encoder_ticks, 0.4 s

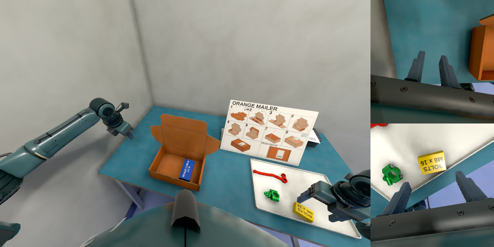R joints 53 101 -94 116 78 -52 57, 242 -478 96, 0 1 -100, -62 -79 0, 83. L joints 49 48 -49 94 60 -85 3, 529 282 173, 25 -7 -97, -51 -86 -7, 28. Torso joints 454. Base. Head 0 42. Camera 112 1 629, 74 0 -67, 0 -100 0
2657,3200,983,3367,2934,1459,2691,83,2604,2596,1490,3121,2727,1085,2084,28,454,0,0,2048,2048,2525

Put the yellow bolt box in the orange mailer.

2598,3085,932,3237,2904,1568,2687,80,2603,2597,1490,3121,2728,1085,2084,28,454,0,0,2048,2050,2525
